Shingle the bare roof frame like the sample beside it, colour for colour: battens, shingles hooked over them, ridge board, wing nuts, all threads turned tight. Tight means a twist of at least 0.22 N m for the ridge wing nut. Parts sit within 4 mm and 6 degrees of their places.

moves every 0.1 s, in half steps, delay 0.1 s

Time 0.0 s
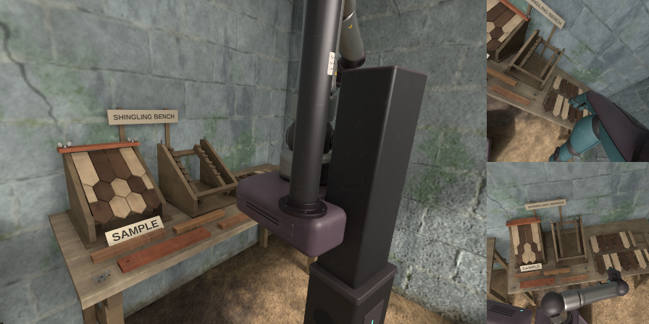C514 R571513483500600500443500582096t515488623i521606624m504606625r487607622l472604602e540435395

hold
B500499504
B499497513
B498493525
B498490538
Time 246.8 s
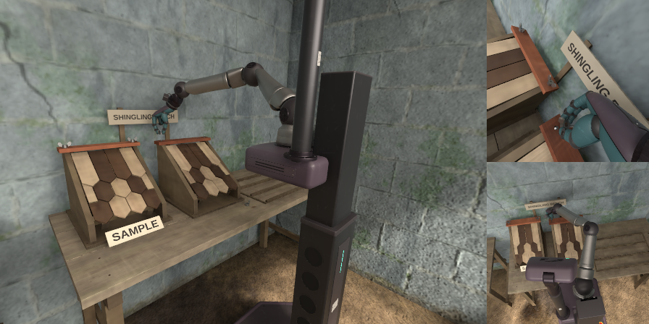C514 R396542546499600501403498525011t515533624i523558625m507560625r490543556l478542551e510472523

R504530498
R503526500
R503518500499506502500
R501512498499512502500
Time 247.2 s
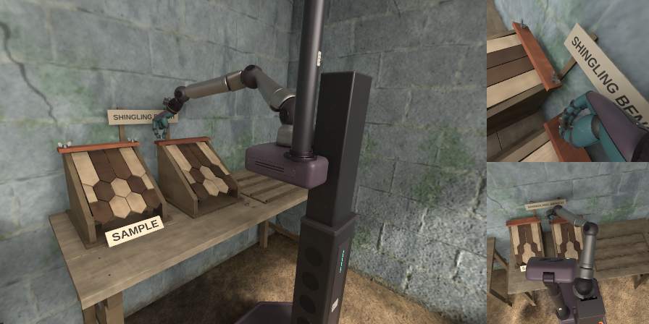C514 R397547546499600499403499525011t515533624i523558625m507560625r490543556l478542551e509474524

R501506498500524500500
R501502498500534500500e477468470
R501500498501542498500t501512497
R503500500500542500500m499492497
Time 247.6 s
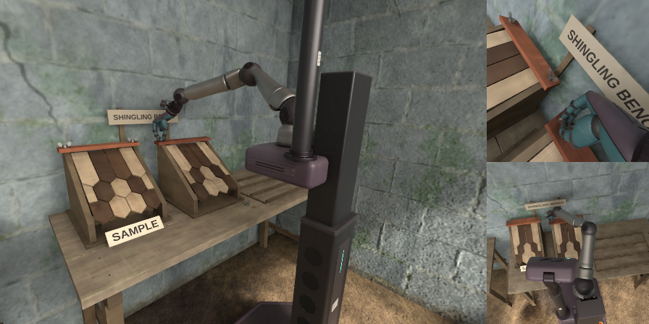C514 R396549546498600499407499537011t514533624i523558625m507560625r490543556l478542551e507471521

R503500500500536500500
R503500500500526500500t504514496i499495498m499491496
Rt504515496i499494498m499490496
Rt504517494i499493497
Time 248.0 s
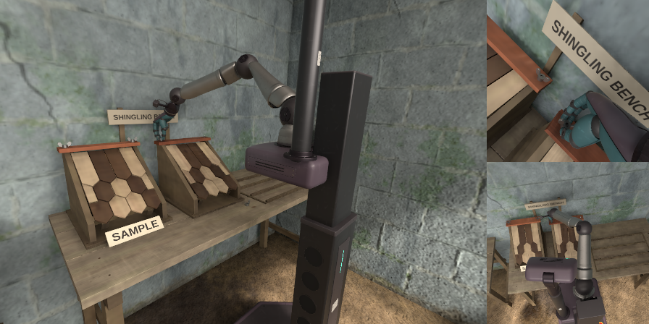C514 R396549546498600499418499557011t514533625i523557625m506560625r490543556l478542551e502465514

R503500500500502500500
Rt503517495
hold
Rt503516495i499494498m500494498
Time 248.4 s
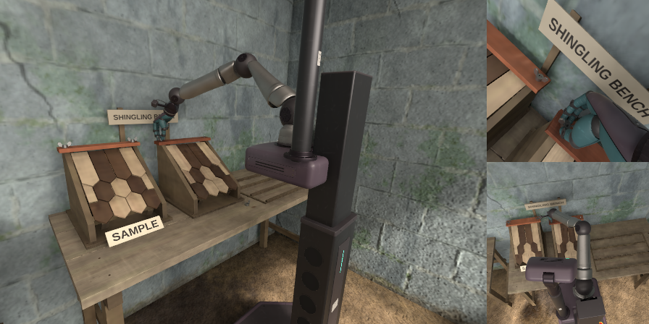C514 R396549546499600500419499559010t515533625i524557625m505560625r490543556l478542551e501464513

Rt502510497i499502501m500493497
Rt501492502i499519504m500481481r500500501
Rt500474502i497533503m500480466r500499502l501499502
Rt498458499i494539500m501485457r500499505l501499503
Rt500464497i495529497m502488459r500498508l501497506
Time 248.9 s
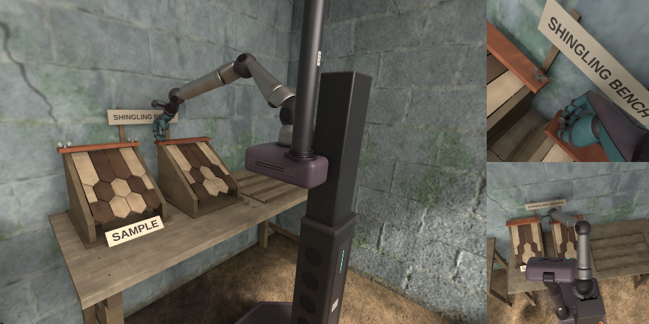C514 R396549547499600500419499559024t515525626i523574628m504556617r490542556l478541551e501465513

Rt500477496i494518495m501498481l501498506
Rt501491497m500499493l500499505
Rt500496499m500500496r500500502
Rr500500502
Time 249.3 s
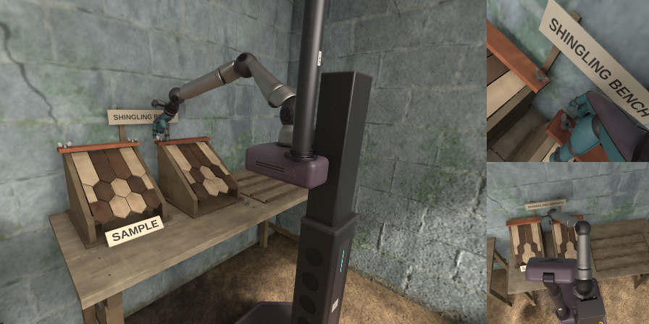C514 R396549545499600500419499559068t515489623i515601625m506543578r490540564l479539558e501464513

hold
R504496501500498500500t500514501i500493500
R504496501500494500500t500512501i500489500
R506496502500490500500t500514501
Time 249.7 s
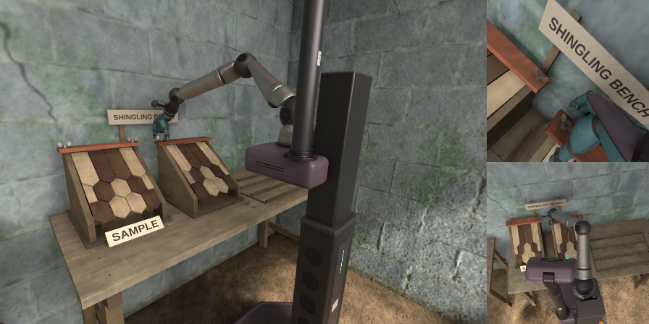C514 R396549546499600500419499559067t515490624i515601625m506544575r490540566l479539559e501464513

R506496502502484501500t500512500i500490500
R508496503502478501500t500513500i500488500
R509496504500474500500t500512500i500488500
R508494503500472500500t500506500i500494500m500500499
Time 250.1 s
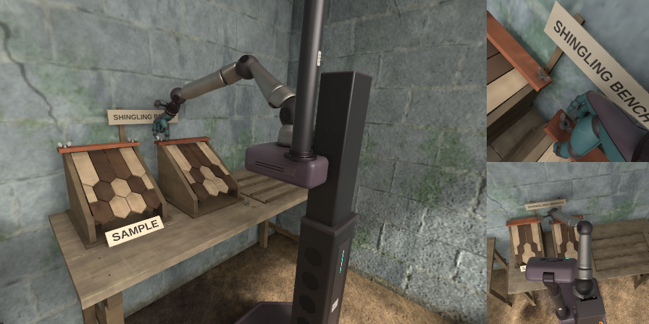C514 R397549546499600500414499551041t515508624i515585626m506544575r490540566l479539559e504466516

R508494506500474500500t500499500
R506494505500474500500t500502500i500499500
R508494503500474500500t501509499i501488499r500500499
R508494503500474500500t500501500i500499500r499500500e517540530
